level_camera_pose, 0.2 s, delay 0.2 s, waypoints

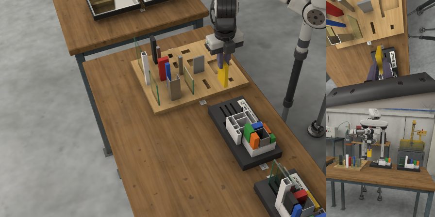R 128 890 984, 0 100 0, 94 0 34, 12. Base. Camera 1071, -6 74 67, 100 8 0
R532723496500600500594500534012 B500500500

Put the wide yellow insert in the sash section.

R544713476499600500594500533000
